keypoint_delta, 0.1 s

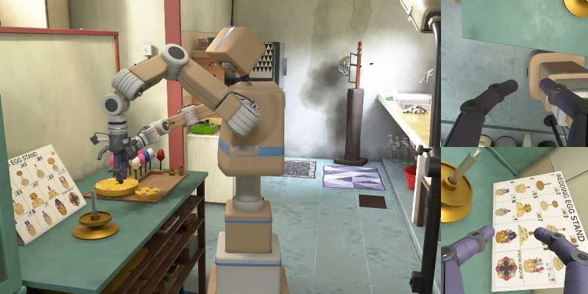R -466 475 1752, -70 37 -61, -61 -75 25, 48, tips 0 -32 146, 0 32 147. L -312 413 1341, 0 100 0, 5 0 100, 26, tips 0 39 146, 0 -3 147. Base. Camera 691, 0 23 97, 100 1 0

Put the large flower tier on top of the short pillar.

R500500500503503499497497501t500500500i500500500 L500500500500500496500500505t500496500i500500500 B500495429
